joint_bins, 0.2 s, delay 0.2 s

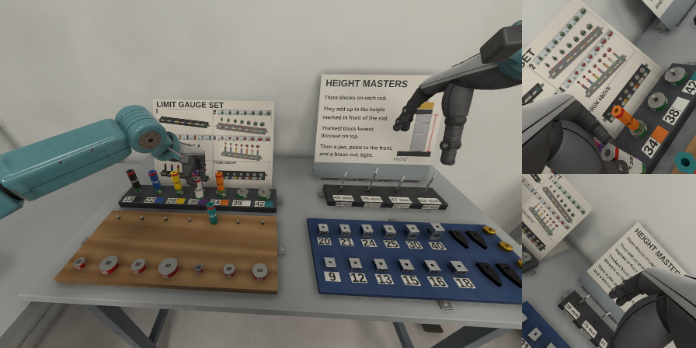R joints 96 55 -41 113 74 -111 46, 480 -291 303, 0 0 -100, 100 0 0, 96, tips 15 -12 123, 21 106 124, 4 106 125. L joints 94 35 -80 85 66 -65 33, 636 151 107, -1 0 -100, -94 34 1, 6, tips 15 -31 124, 15 -60 125, 7 -44 64. Torso joints 261. Base. Camera 174 -4 463, 81 -4 -59, -5 -100 0

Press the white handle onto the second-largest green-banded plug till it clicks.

128 128 128 128 128 128 128 255 128 128 128 128 128 128 128 128 128 128 99 133 89 140 132 97 0 128 128 128 128 128 128 128 127 128 128 128 128 128
